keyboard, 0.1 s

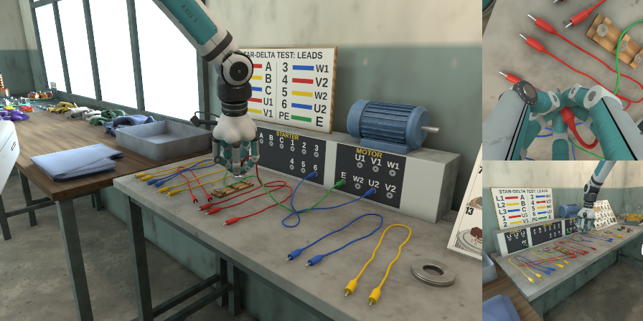R -16 288 827, 0 98 20, 93 -7 35, 8, tips 0 -8 141, 10 -3 145, 11 9 144, -11 9 143, -10 -3 145. Camera 403, 0 31 95, 100 1 0

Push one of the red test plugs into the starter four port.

> d7 r7 w10 i5 e9 j2 x3
